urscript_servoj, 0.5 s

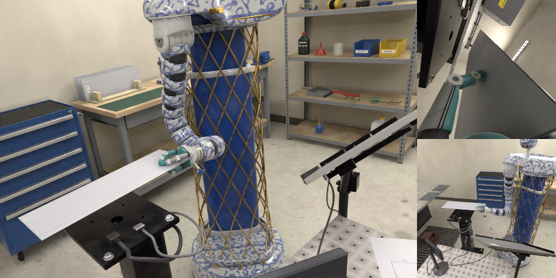R joints -40 -7 -4 33 79 26 -108, 547 -259 116, 71 -69 15, -13 9 99, 0, tips 0 -11 146, 5 1 145, -5 1 145. Torso joints 612. Camera 1598 -69 613, -93 -2 -37, 2 99 -11
servoj([-0.6958, -0.1281, -0.0612, 0.5811, 1.3705, 0.4462, -1.8883])
rq_move(255)
set_thumb([0.000, -0.011, 0.146])
set_index([0.005, 0.001, 0.145])
set_middle([-0.005, 0.001, 0.145])
set_torso([0.612])

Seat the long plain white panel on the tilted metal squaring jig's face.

servoj([-1.0089, -0.1049, -0.1989, 0.5606, 1.0293, 0.4514, -1.7046])
rq_move(191)
set_thumb([0.000, 0.017, 0.127])
set_index([-0.027, -0.015, 0.116])
set_middle([0.026, -0.014, 0.116])
set_torso([0.613])
